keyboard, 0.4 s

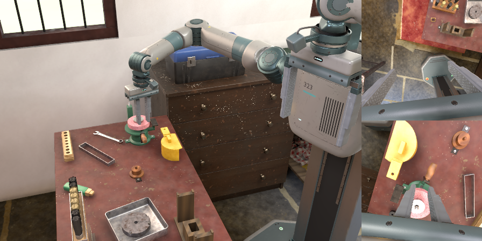R -165 835 1364, -2 100 0, -85 -1 -52, 31. L 269 426 672, 0 100 0, -61 0 79, 128. Base. Camera 972, -1 52 85, 100 1 0

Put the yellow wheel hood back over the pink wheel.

R> d70 f13 s29 e10
